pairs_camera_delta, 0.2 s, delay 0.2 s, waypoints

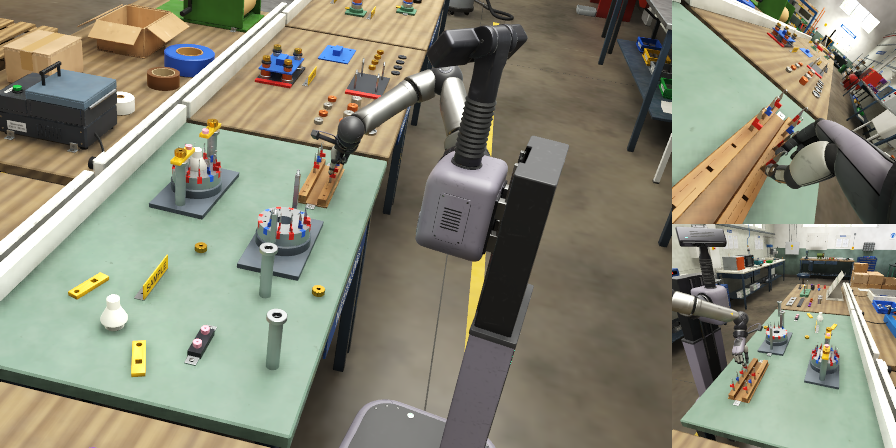R -11 -157 2081, -33 79 52, 20 -48 85, 6, tips 12 26 105, 13 52 105, 6 37 62, -9 34 55. Base. Camera 1000, 11 -85 -51

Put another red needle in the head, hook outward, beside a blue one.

position x=+1 y=+0 z=+1 grip=-6 thumb thumb_x=+0 thumb_y=+6 thumb_z=-1 index index_x=+0 index_y=-7 index_z=+0 middle middle_x=+0 middle_y=+0 middle_z=-1 ring ring_x=+0 ring_y=+0 ring_z=+0 | base forward=+0 left=+0 turn_left=+0.0
